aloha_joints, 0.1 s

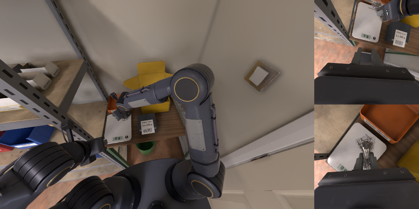R joints -40 43 2 98 -31 29 21, 452 134 966, 31 31 -90, 68 -74 -1, 17. L joints -43 -37 1 140 -33 68 57, 241 190 1082, 48 -6 -87, 10 -99 13, 28. Torso joints 516. Base. Head -11 50. Camera 46 -13 1525, 63 -12 -77, -19 -98 0
[-0.757, -0.640, 0.013, 2.449, -0.576, 1.186, 0.992, 0.25, -0.697, 0.759, 0.038, 1.702, -0.534, 0.510, 0.373, 0.16, 0.516, 0.000, 0.000, 0.000, -0.193, 0.880]

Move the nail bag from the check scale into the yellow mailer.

[-0.757, -0.640, 0.013, 2.449, -0.576, 1.187, 0.992, 0.25, -0.625, 0.726, 0.047, 1.610, -0.483, 0.620, 0.337, 0.13, 0.516, 0.000, 0.000, 0.000, -0.193, 0.880]
